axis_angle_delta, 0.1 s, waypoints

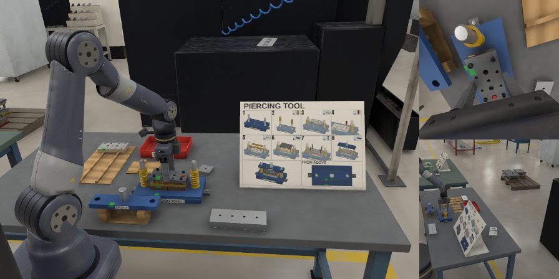R 417 -184 80, -3 0 -100, 100 2 -3, 60. Base. Camera -494 -471 650, 89 14 -43, 13 -99 -4

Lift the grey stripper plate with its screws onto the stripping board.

position: -0.1 0.1 0.2; rotation: 0.14 -0.99 0.02 0.7; gripper: 5.0
base: 0.0 0.0 0.0
